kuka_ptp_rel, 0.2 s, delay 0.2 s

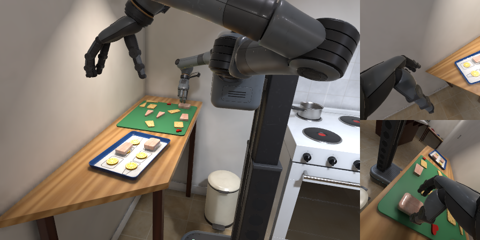R joints 3 76 -15 50 117 -93 -124, 309 -648 70, 0 0 -100, 10 99 0, 63, tips 17 7 124, 27 87 125, 6 87 125, -13 40 67. L joints 98 144 -78 129 -69 70 -172, 360 365 465, -1 0 -100, -100 0 1, 96, tips 17 13 122, 29 -106 123, 6 -107 125, -18 -107 121. Torso joints 811. Base. Camera 127 940 603, 12 -91 -40, -99 -15 5

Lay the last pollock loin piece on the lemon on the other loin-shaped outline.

R: PTP_REL {A1 1.67, A2 -2.27, A3 -0.82, A4 -2.56, A5 -1.97, A6 0.35, A7 -1.52}
R: GRIP(63.0)
L: PTP_REL {A1 0.08, A2 0.31, A3 -0.11, A4 0.05, A5 0.10, A6 0.00, A7 -0.26}
